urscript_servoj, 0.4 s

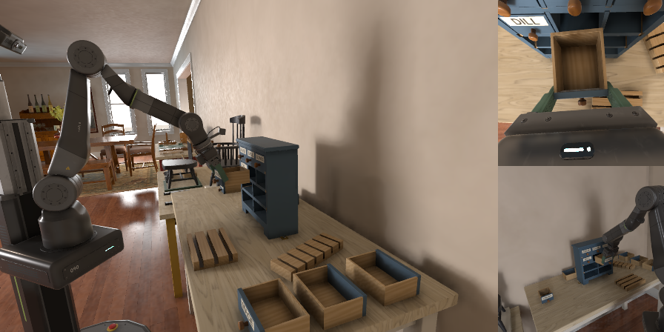R joints -44 26 92 2 36 -4, 489 324 1001, 30 31 -90, 72 -69 0, 88. Torso joints 431. Base. Camera 975 -555 1252, -38 90 -21, 93 38 -4
servoj([-0.7617, 0.4561, 1.6091, 0.0266, 0.6308, -0.0646])
rq_move(52)
set_torso([0.431])
set_base([0.000, 0.000, 0.0000])

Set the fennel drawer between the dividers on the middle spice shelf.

servoj([-0.7586, 0.4762, 1.5826, 0.0304, 0.6340, -0.0701])
rq_move(75)
set_base([0.000, 0.000, 0.0001])
